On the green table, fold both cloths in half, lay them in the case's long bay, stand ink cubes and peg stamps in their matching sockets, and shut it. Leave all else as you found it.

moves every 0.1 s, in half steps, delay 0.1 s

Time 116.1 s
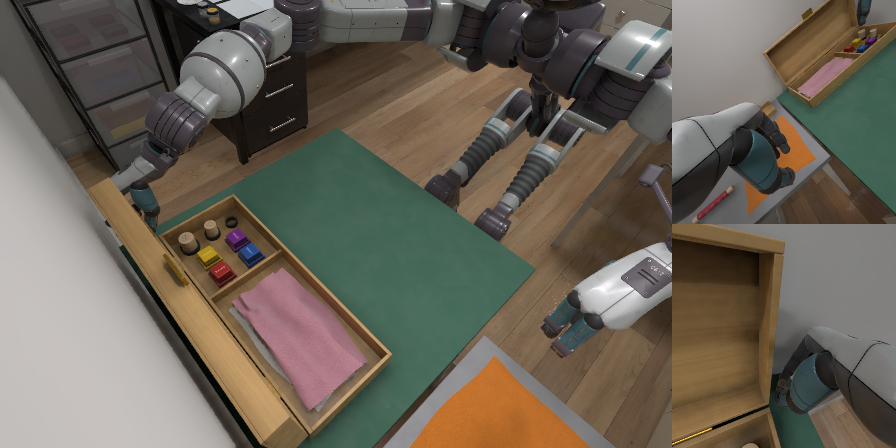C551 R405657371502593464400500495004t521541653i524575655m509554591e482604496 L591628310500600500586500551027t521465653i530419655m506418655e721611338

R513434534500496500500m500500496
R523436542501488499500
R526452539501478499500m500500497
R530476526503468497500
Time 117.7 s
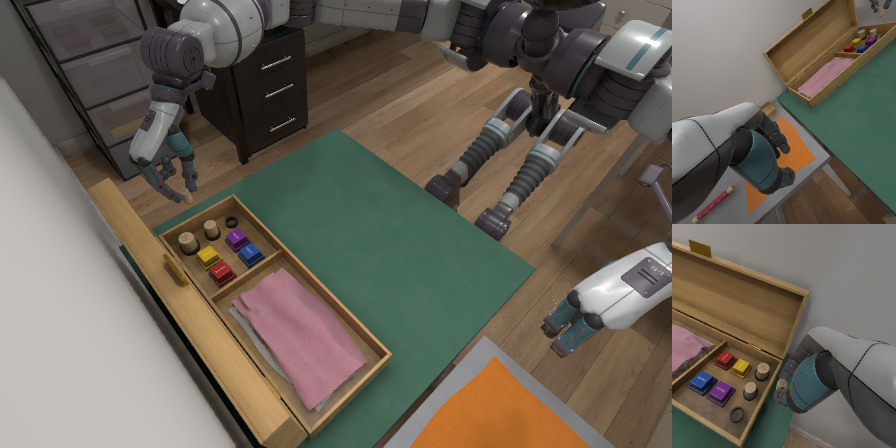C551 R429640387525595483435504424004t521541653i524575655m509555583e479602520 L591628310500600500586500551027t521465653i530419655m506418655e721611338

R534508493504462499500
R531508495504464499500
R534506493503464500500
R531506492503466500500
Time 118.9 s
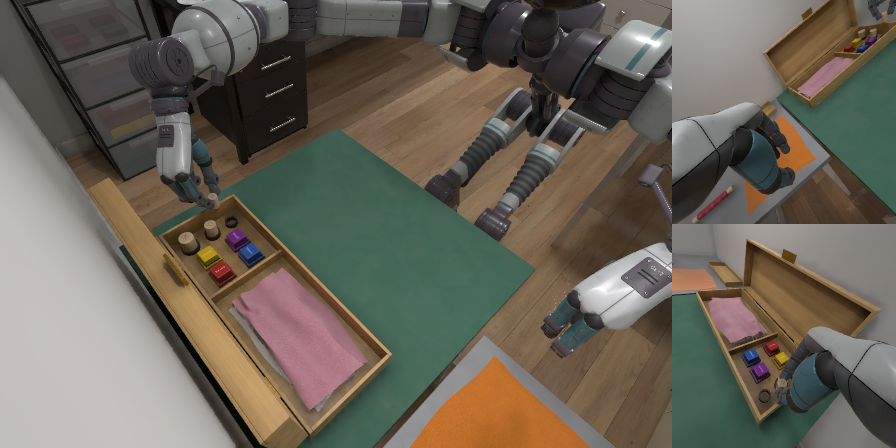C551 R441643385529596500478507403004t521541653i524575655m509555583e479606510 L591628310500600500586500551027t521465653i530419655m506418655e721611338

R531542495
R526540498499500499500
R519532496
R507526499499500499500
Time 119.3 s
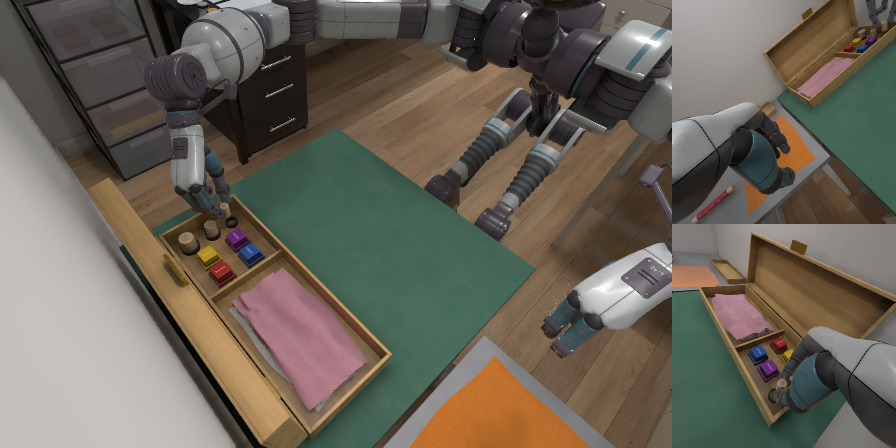C551 R447650384529596500478506403004t521541653i524575655m509555583e479610513 L591628310500600500586500551027t521465653i530419655m506418655e721611338

R500520500e500504506
R500518500
R500510500
hold
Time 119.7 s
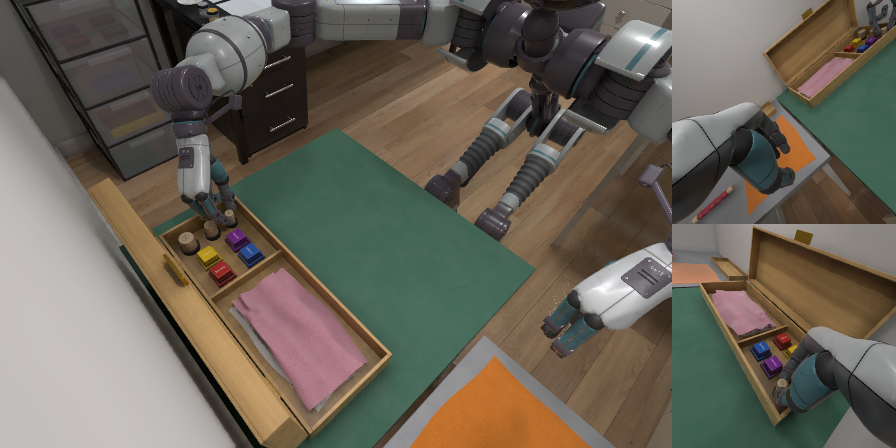C551 R448655384530595499478506403004t521541653i524575655m509555583e479612514 L591628310500600500586500551027t521465653i530419655m506418655e721611338

hold
hold
R500502500t501502499i500497499
Rt501500500i500499500
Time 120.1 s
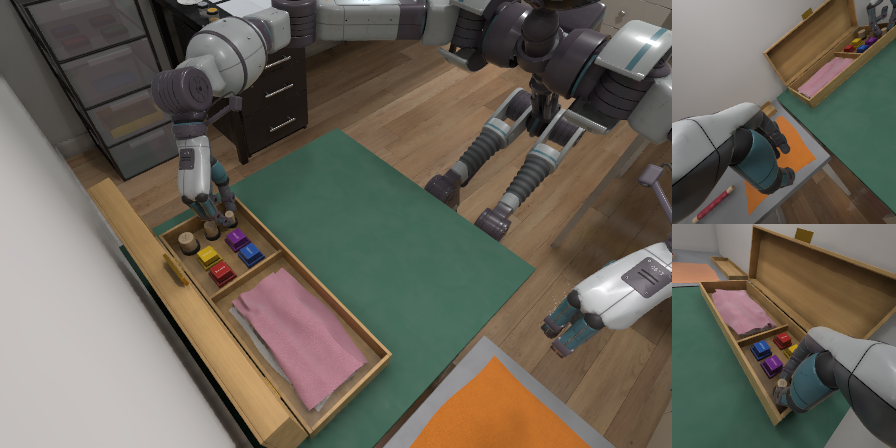C551 R448655384530595499478506403004t521541653i524575655m509555583e478612514 L591628310500600500586500551027t521465653i530419655m506418655e721611338

Rt500499500i500501500
hold
Rt500499500i500501500
Rt500499500i500502500
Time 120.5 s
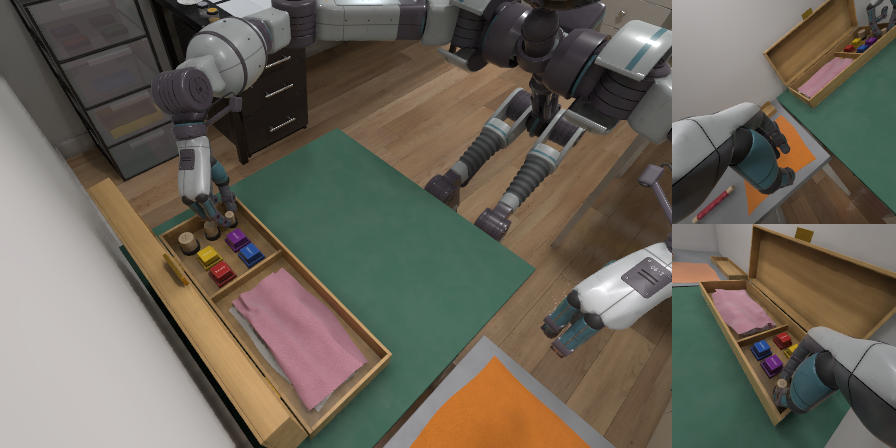C551 R448655384530595499478506403006t522540654i524577655m509555583e478612514 L591628310500600500586500551027t521465653i530419655m506418655e721611338

Rt500496500i500504500
Rt500497500
Ri500501500m500500503
hold
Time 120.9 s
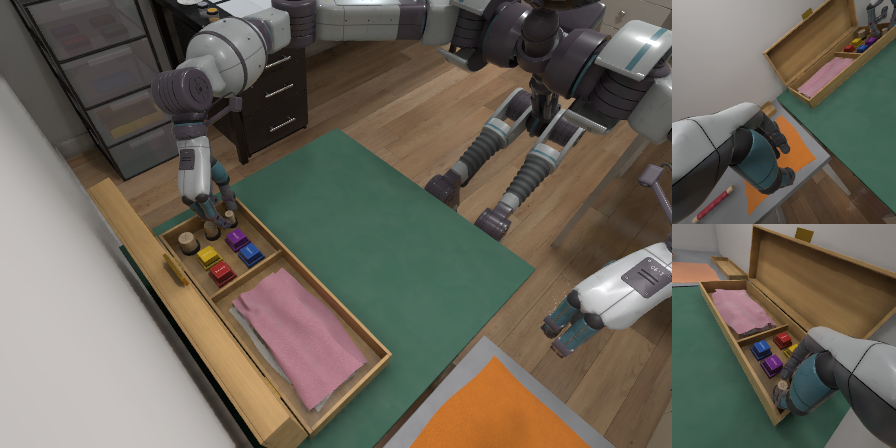C551 R448655384530595499478506403011t522536654i524580655m509555583e479612514 L591628310500600500586500551027t521465653i530419655m506418655e721611338

R500486500i499499500
R500464500m500500503
R502440493500502503500
R508424482498506504500m500500503e503460492
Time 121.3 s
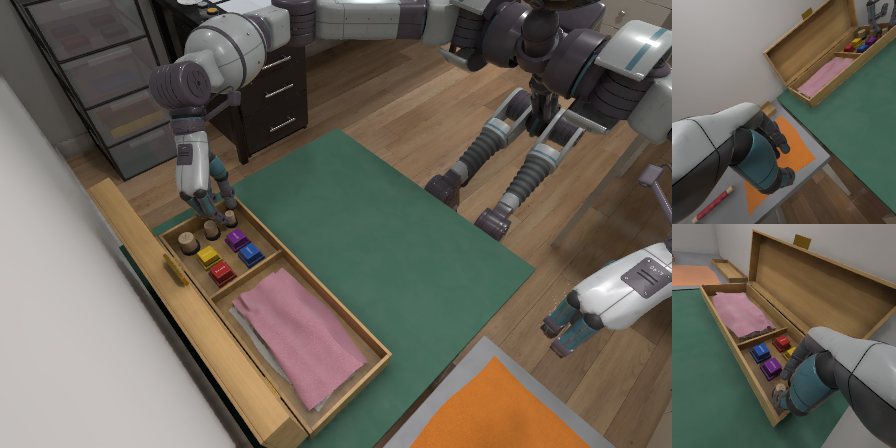C551 R448651384530595499478506403010t522536653i523579655m509555587e479611514 L591628310500600500586500551027t521465653i530419655m506418655e721611338

R517418462495514510500m500500503e503450486
R524420441495522515500e508444482
R532426426494526520500m499500503
R532428420492528521500
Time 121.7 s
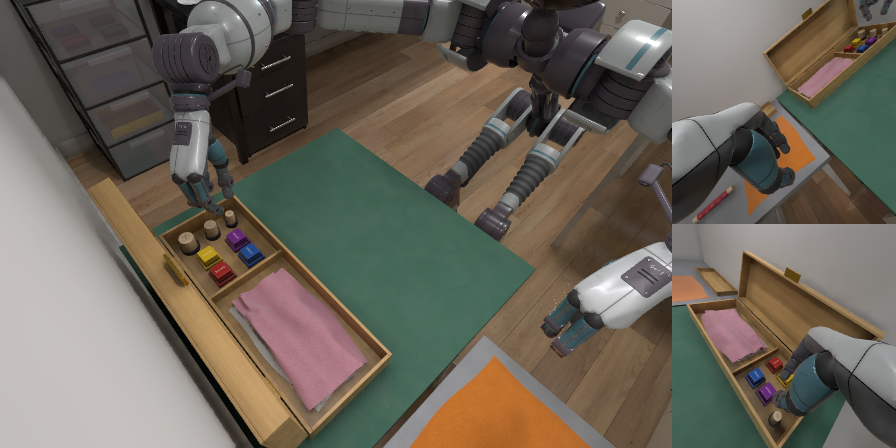C551 R451635375522597493466501406010t522536653i523579655m509555591e479602511 L591628310500600500586500551027t521465653i530419655m506418655e721611338

R532430420492528521500
R531428422491528522500m500500501e518440450
R532428420491528522500e524436444
R532428420491528522500e530434439
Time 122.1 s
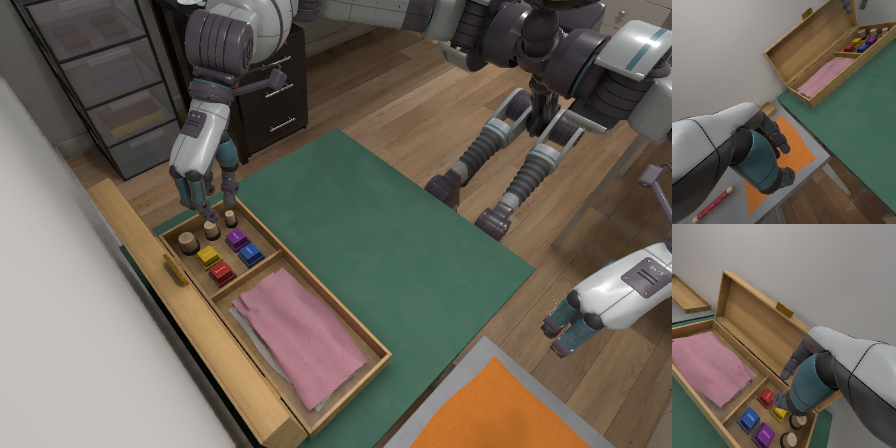C551 R456620358506599485449490414010t522536653i523579655m508554593e482590502 L591628310500600500586500551027t521465653i530419655m506418655e721611338

R533428419492528521500
R532432420492528521500
R526432417492528521500
R512436414492526521500e554454408
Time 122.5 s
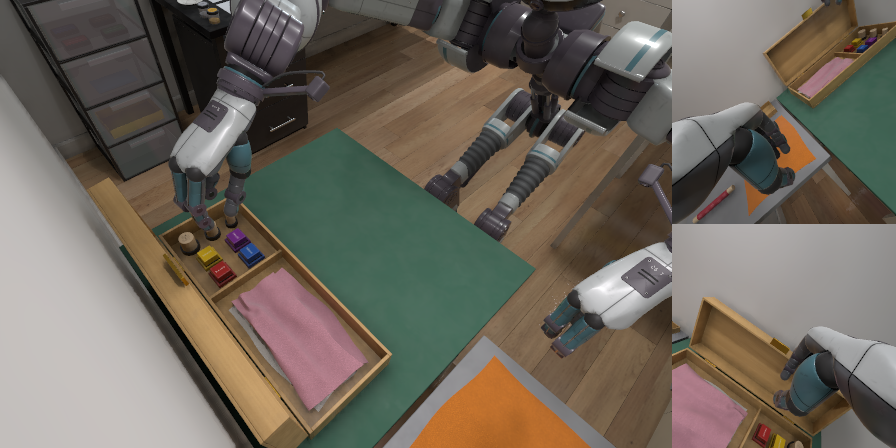C551 R462605342489598481436479427010t522536653i523579655m508554593e489578487 L591628310500600500586500551027t521465653i530419655m506418655e721611337

R490448413494520517500e557466403
R461466415497512511500e555488401
R447486429498506507500
R448498448
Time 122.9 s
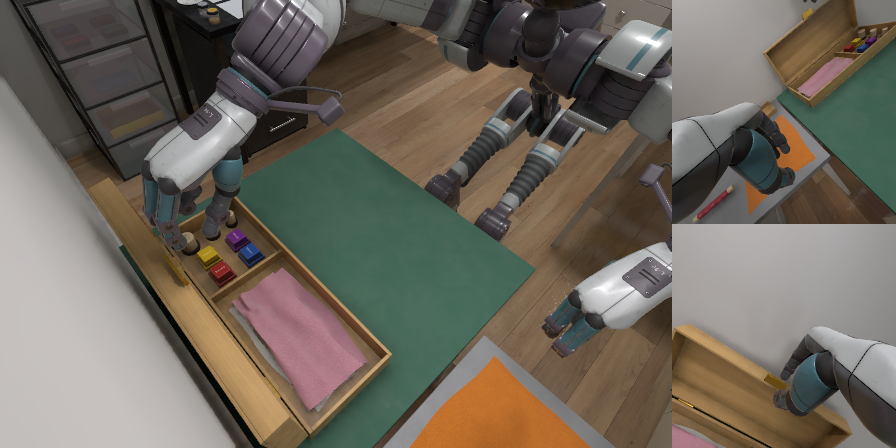C551 R458595325479596480430471435010t522536653i523579655m508554593e501572468 L591628310500600500586500551027t521465653i530419655m506418655e721611338

R464500468497502503500
hold
R496500498
hold
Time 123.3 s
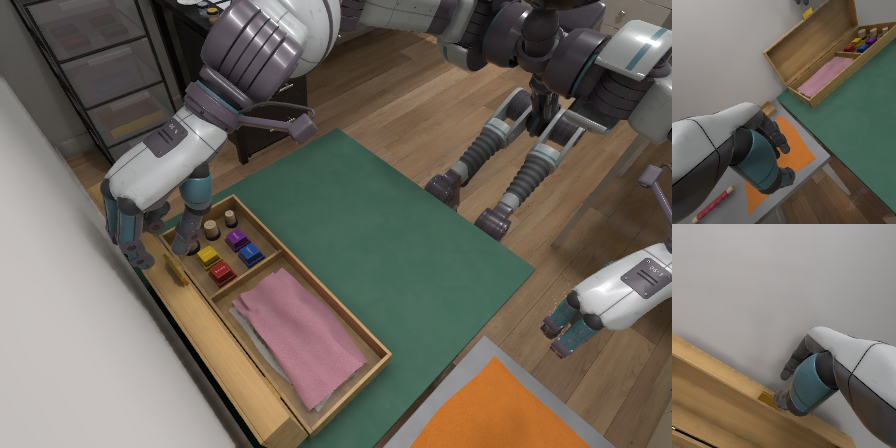C551 R452595319478595480429470436010t522536653i523579655m508554593e506574458 L591628310500600500586500551027t521465653i530419655m506418655e721611338

hold
hold
hold
R499502499
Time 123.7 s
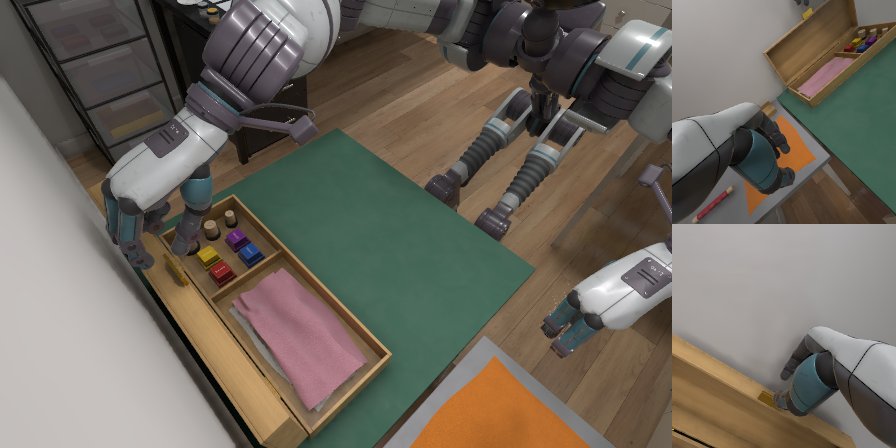C551 R452595319477595479429469436010t522536653i523579655m508554593e506575458 L591628310500600500586500551027t521465653i530419655m506418655e721611338

hold
hold
hold
R503518500
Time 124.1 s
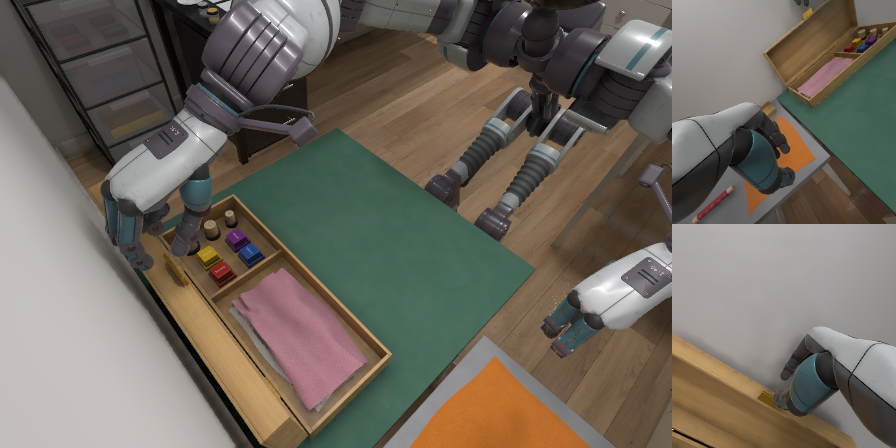C551 R451595319477595479429469436010t522536653i523579655m508554593e506575458 L591628310500600500586500551027t521465653i530419655m506418655e721611338

R506536503
R504546504
R501538504
R503522503
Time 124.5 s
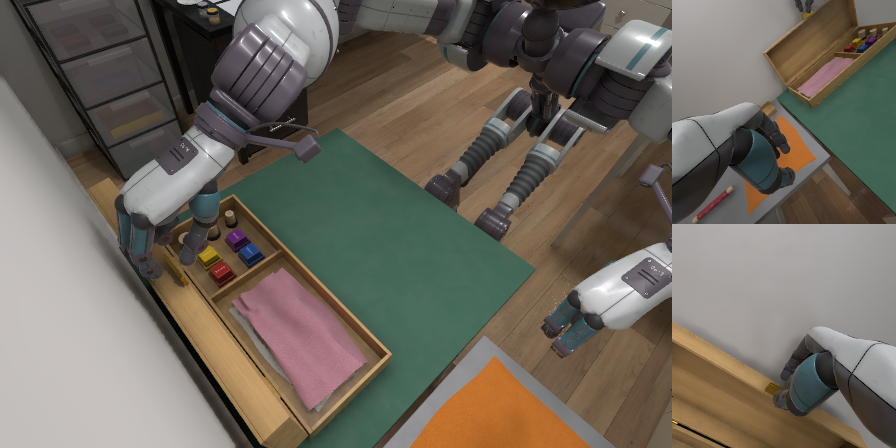C551 R452602319477595479429469436010t522536653i523579655m508554593e504577459 L591628310500600500586500551027t521465653i530419655m506418655e721611338

R501508501e500494503
Re501496501
hold
hold
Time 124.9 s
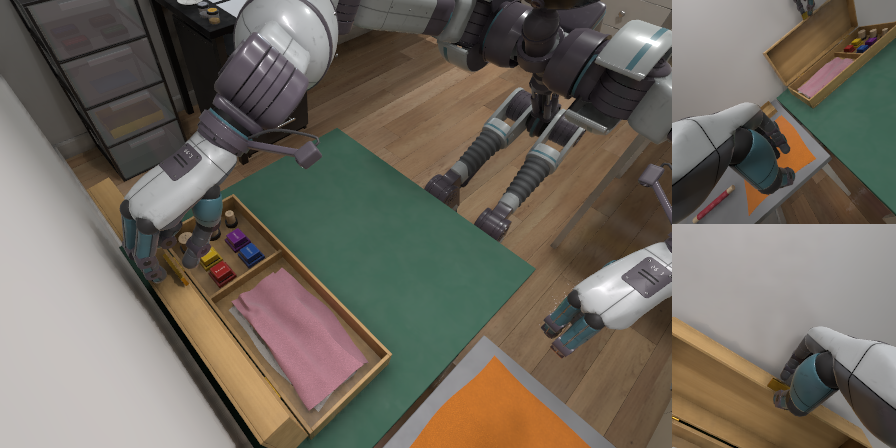C551 R453604320477595479429469437010t522536653i523579655m508554593e503578461 L591628310500600500586500551027t521465653i530419655m506418655e721611338

Rt500503500i501496500
Rt500506500i501493500
Ri501493500
Rt500505500i501493500
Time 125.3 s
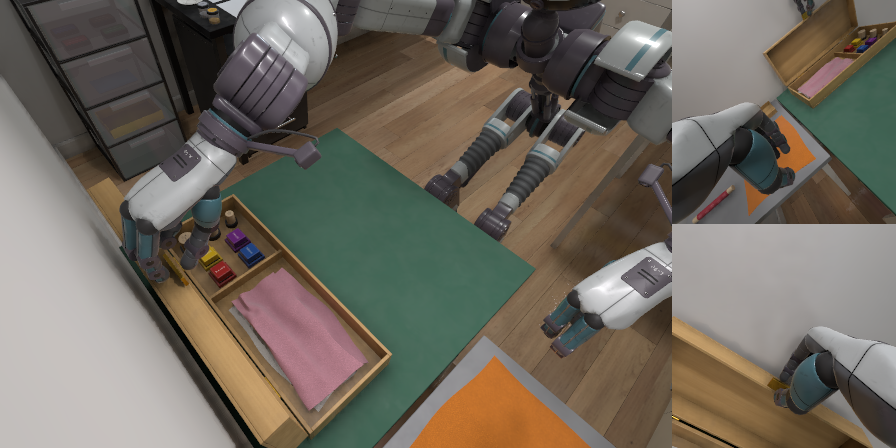C551 R452604320477595479429469436004t522540654i524575656m508554593e503578460 L591628310500600500586500551027t521465653i530419655m506418655e721611338

Rt500505500i501493500
Rt500505500i501493500
Rt499505499i500497499
Rt499501500i500496499
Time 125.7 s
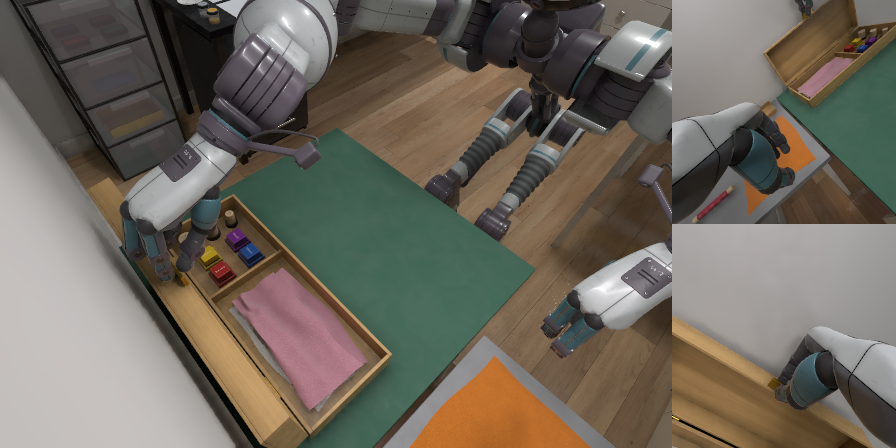C551 R452604320477595479429469436000t522545654i525569656m508554593e503578460 L591628310500600500586500551027t521465653i530419655m506418655e721611338

Rt500505498i501493498m500500499
Rt501509497i502491497m500499496
R503502503
R521500519i501493498m500500496
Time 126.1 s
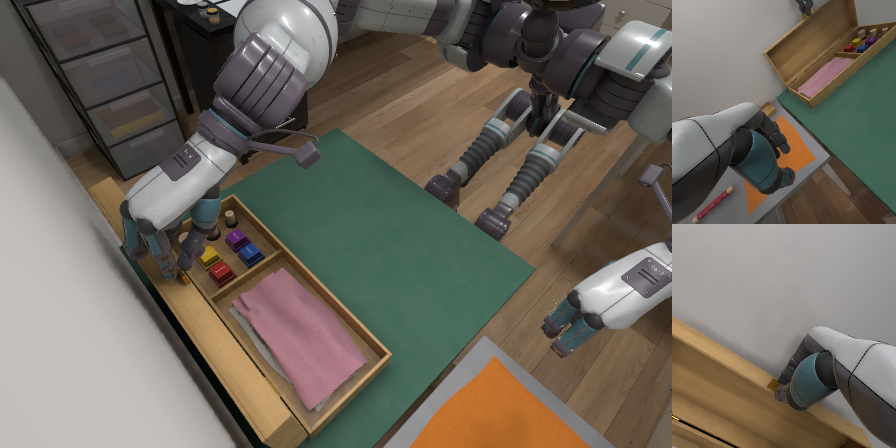C551 R452604320477595479429469437000t522544654i525566655m508554590e503578460 L591628310500600500586500551027t521465653i530419655m506418655e721611338

R541502538i500494498m500500496e476480550
R557506551e471476568
R563510558499498501500m500500496
R561518556493498510500
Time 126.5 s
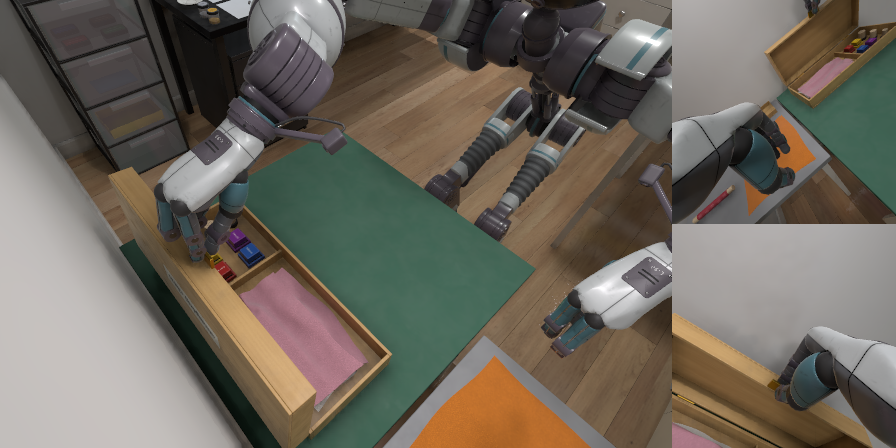C551 R461604328476595479429468437000t522544654i525564655m508554586e499575469 L591628310500600500586500551027t521465653i530419655m506418655e721611338

R555522553485500517500i501496499m500500496
R550526547482500519500e473504561
R544528541481500521500m501500496e479504553
R540528537480500522500
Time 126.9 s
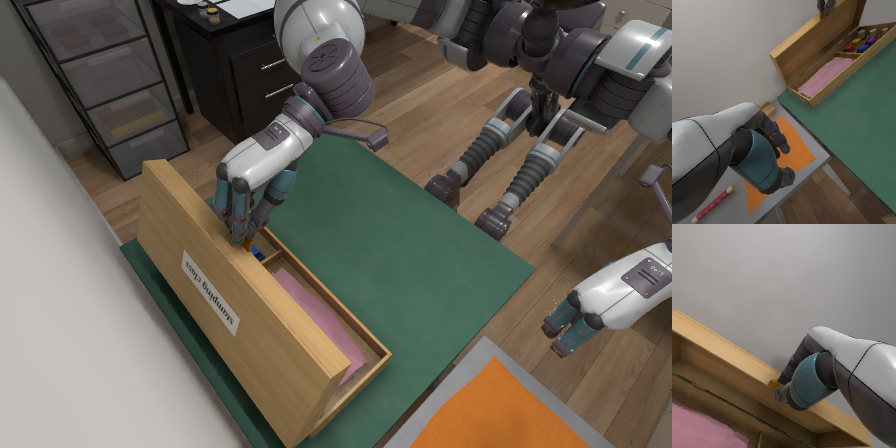C551 R472608337465588469434453441000t522544654i525565655m508554582e492575483 L591628310500600500586500551027t521465653i530419655m506418655e721611338

R539530535480500522500
R536534532481500521500m500502499
R533536532481500521500e484532521
R533540529481500523500e485532517
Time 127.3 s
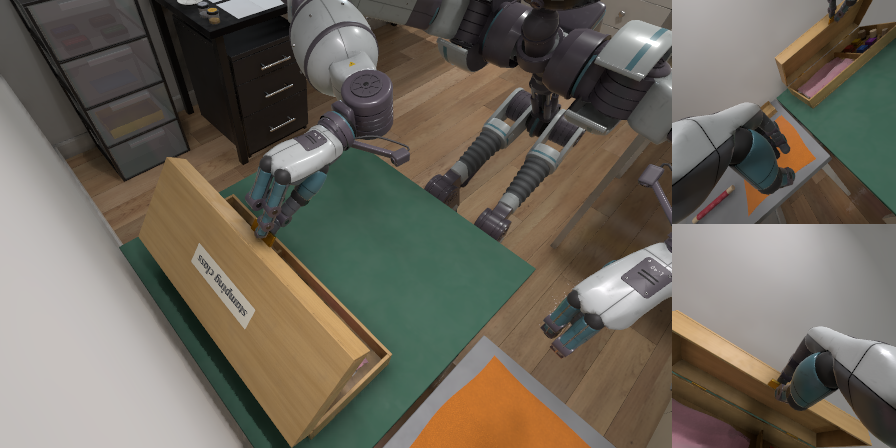C551 R479614344452576457443435449000t522545653i525565655m509555579e488579491 L591628310500600500586500551027t521465653i530419655m506418655e721611338

R530540529481500523500e486538511
R529544528480500522500e487546507
R528546526480500522500e490544498
R528548523480500522500
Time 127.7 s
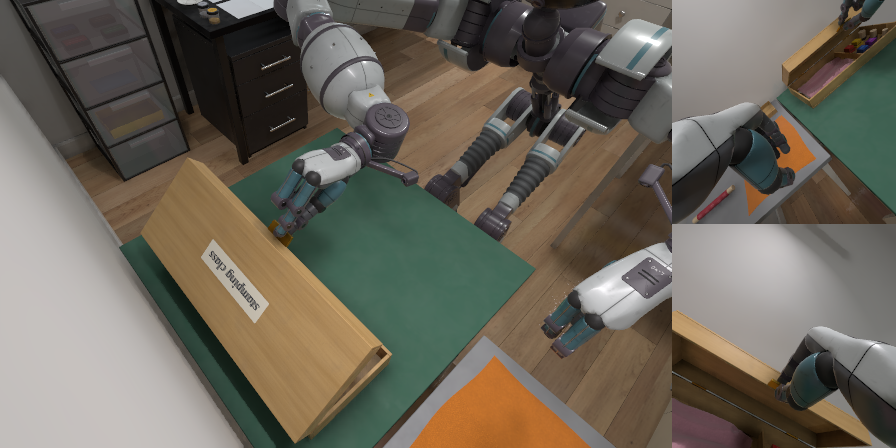C551 R485622349441560446455420460000t522545653i525565655m509556579e485587494 L591628310500600500586500551027t521465653i530419655m506418655e721610338

R525550521480500522500
R523556522480500522500e496554484
R525568523482500522500e499554479
R522572520e501552480
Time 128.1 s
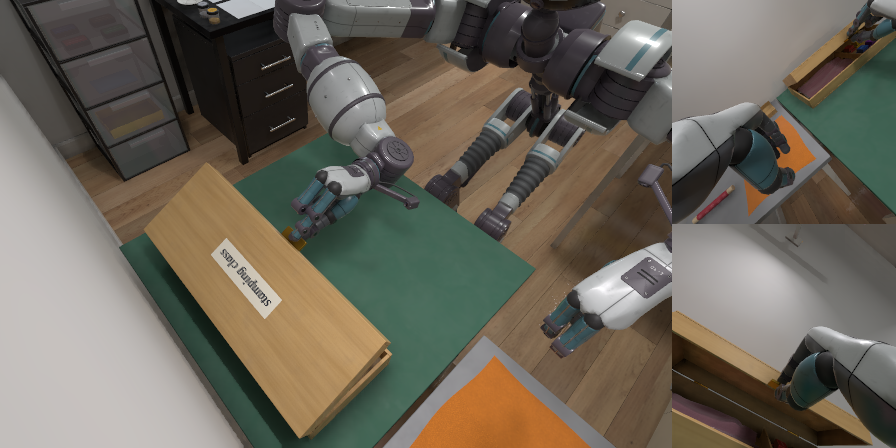C551 R490632354433542439469409472000t522545653i525566655m509556579e484598492 L591628310500600500586500551027t521465653i530419655m506418655e721611338

R519576518497500503500e499546487
R514562512504500493500e499530496
R510550507510500490500e500520497
R504532504510502490500e500508500
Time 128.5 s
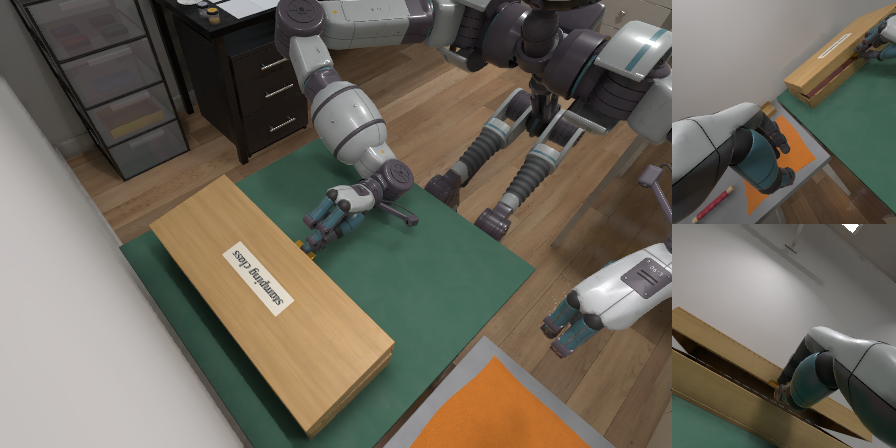C551 R493646357433541438469409473000t522544654i525566655m509556579e483607489 L591628310500600500586500551027t521465653i530419655m506418655e721611338

R503526503509500492500e498504504
R501520501509500492500e498502504
R501518501507500493500e500502500
R501510501
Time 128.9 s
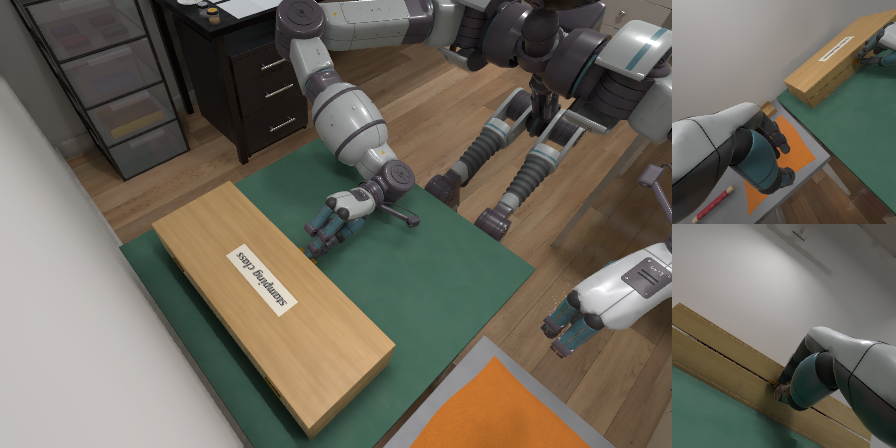C551 R494652357435548441464412467000t522544654i525567656m509556579e483608490 L591628310500600500586500551027t521465653i530419655m506418655e721611338

R501504501503500497500
hold
Rt502508498i501491497
Rt501506499i500493498
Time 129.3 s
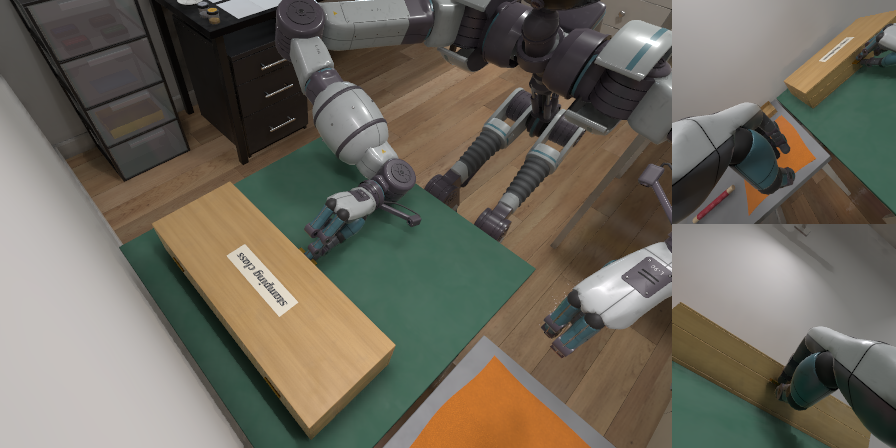C551 R494653358436550442463413466000t522546653i525568656m509556579e483608490 L591628310500600500586500551027t521465653i530419655m506418655e721611338

R500504500500500500500t500502500i500498500
Rt500499500i500501501
R501504501i500501500
R505502506t500498500
R518500519t500498500i500501500
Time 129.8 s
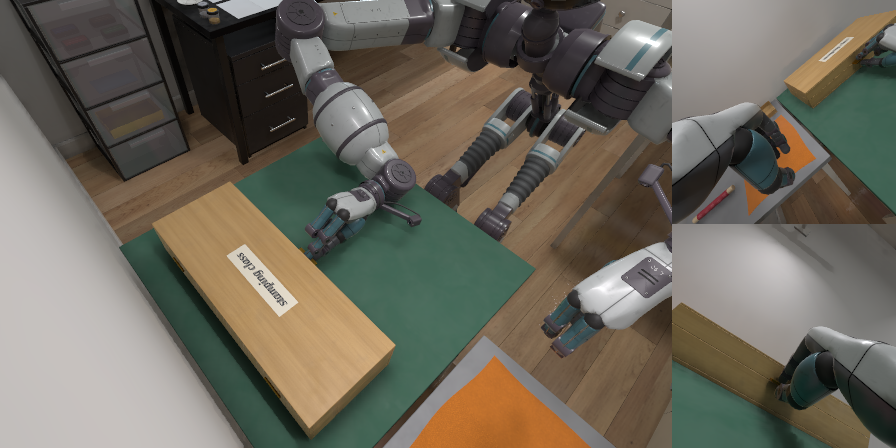C551 R495653358436550442463413467000t522545653i524570656m509556579e483608490 L591628310500600500586500551027t521465653i530419655m506418655e721611338

R533494532503500497500t500496500i500503500e498494510
R545476542510500490500t500493500i499509499m500499504e498474516
R551452545516500482500t500492500i499513499m500500507e498454524
R552440547522500477500t500495500i499509499m500500507e496444534
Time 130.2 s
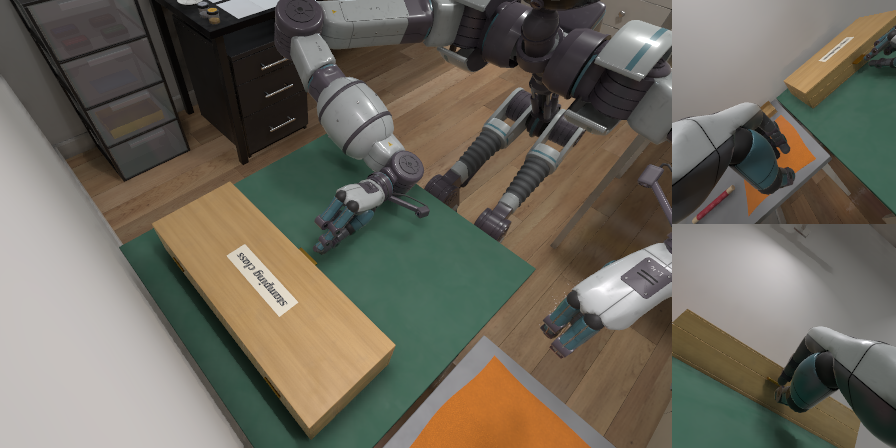C551 R501651363437553443461415464001t521541653i525570656m509556580e483607492 L591628310500600500586500551027t521465653i530419655m506418655e721611338

R548432545525500474500t500499500i499504500m499501505e500436533
R547434544526500472500t500501500m499500503e502436531
R544438541525502474500t500502500i500499500m500500503e503438527
R539448532520500478500m500500503e505450517 Le500502500
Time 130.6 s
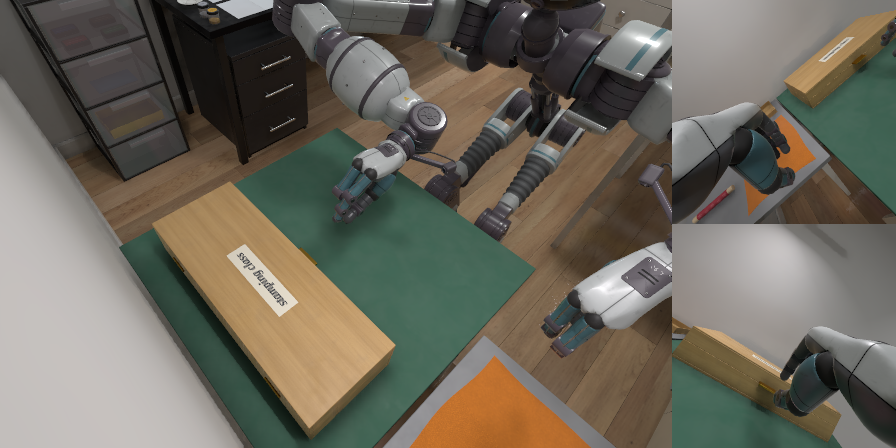C551 R511639373448572453447430452010t521537653i523579656m508556587e482595499 L591628310500600500586500551027t521465653i530419655m506418655e721611338

R529462525515500483500m500500503e504466513
R515484513e503484506
R503490503503500497500m500499502
hold
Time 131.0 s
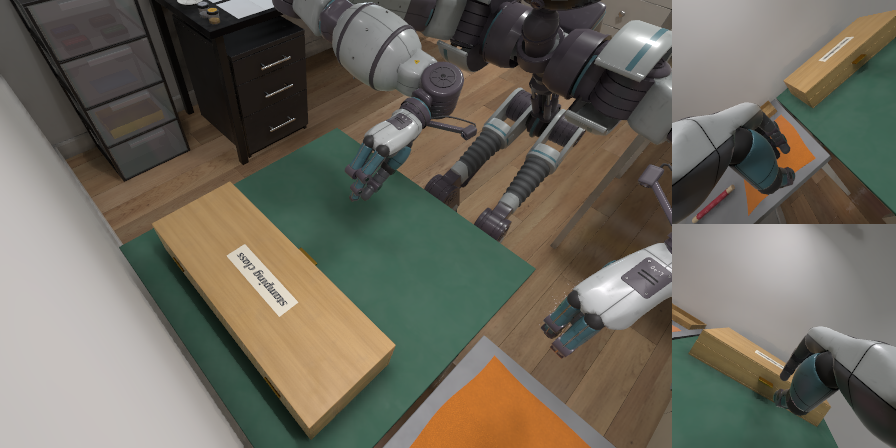C551 R518631379457581461440442445008t521538653i524578655m509556591e483587502 L591628310500600500586500551027t521465653i530419655m506418655e721611338

hold
Rm500500501
hold
Rm500500501
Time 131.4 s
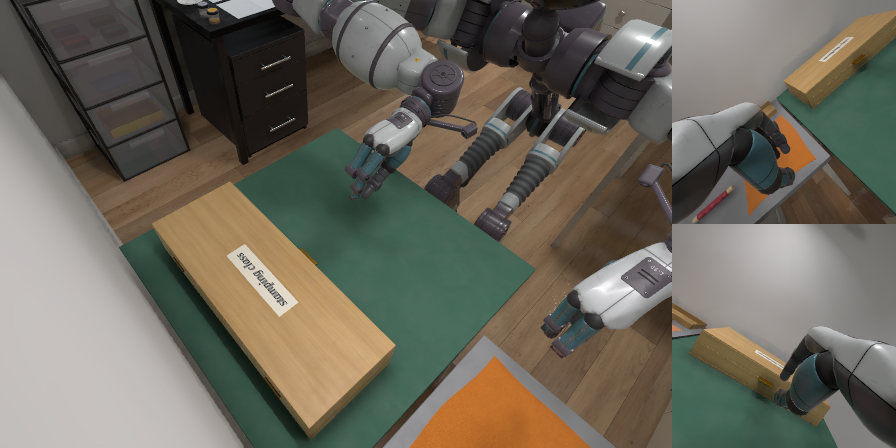C551 R518631379458582461440443445008t521538653i524578655m509555592e483587502 L591628310500600500586500551027t521465653i530419655m506418655e721611338

hold
hold
hold
hold
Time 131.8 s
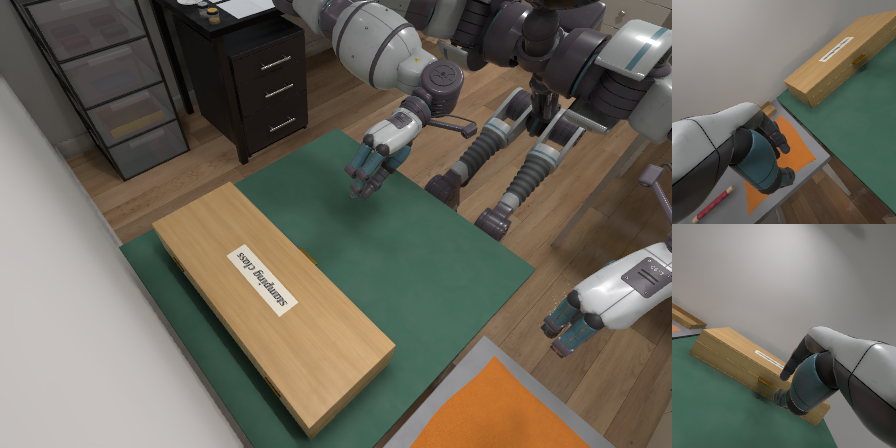C551 R518631379458582461440442445008t521538653i524578655m509555593e483587502 L591628310500600500586500551027t521465653i530419655m506418655e721611338

done
